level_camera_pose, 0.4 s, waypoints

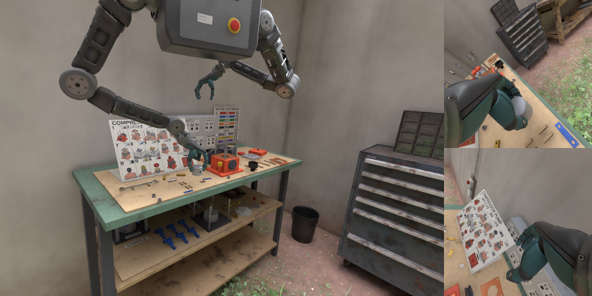R -95 21 1247, 0 100 -1, -97 0 23, 60, tips 15 9 124, 21 84 126, 4 85 125, -12 85 122. L -92 334 939, 0 100 -1, -86 0 -51, 40, tips 15 -19 124, 24 -74 125, 6 -74 125, -10 -42 56. Base. Camera 425, 2 24 97, 100 -6 0
R476505562500600499403500523060t500500500i500500500m500500500r500500500 L477584485500600499414500449040t500500500i500500500m500500500r500500500 B500500500

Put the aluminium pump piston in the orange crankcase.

L477583485500600499414500449025t501480495i499510498m500510497
